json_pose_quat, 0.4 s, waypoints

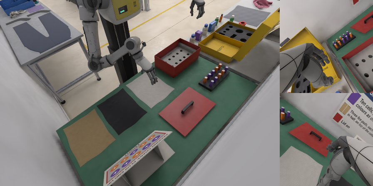R 513 -180 1031, 0 0 -100, 100 0 0, 104, tips 9 -10 133, 25 112 135, 7 113 135, -11 113 131. L 380 450 1143, 0 0 -100, -100 0 0, 42, tips 14 -20 134, 25 -78 135, 6 -78 135, -11 -43 71. Base. Camera 1033 -599 1727, -52 33 -79, 65 76 -11
{"right": {"position": [0.513, -0.180, 1.031], "rotation": [0.000, -0.706, -0.708, 0.001], "gripper": 0.104, "thumb": [0.009, -0.010, 0.133], "index": [0.025, 0.112, 0.135], "middle": [0.007, 0.113, 0.135], "ring": [-0.011, 0.113, 0.131]}, "left": {"position": [0.380, 0.450, 1.143], "rotation": [0.002, 0.707, -0.707, 0.000], "gripper": 0.042, "thumb": [0.014, -0.020, 0.134], "index": [0.025, -0.078, 0.135], "middle": [0.006, -0.078, 0.135], "ring": [-0.011, -0.043, 0.071]}, "base": [0.000, 0.000, 0.000]}

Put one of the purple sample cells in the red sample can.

{"right": {"position": [0.495, -0.251, 1.010], "rotation": [0.001, -0.703, -0.711, 0.001]}, "left": {"rotation": [0.001, 0.707, -0.707, 0.000], "gripper": 0.021, "thumb": [0.014, -0.031, 0.132], "index": [0.025, -0.074, 0.134], "middle": [0.007, -0.074, 0.134], "ring": [-0.010, -0.043, 0.070]}}
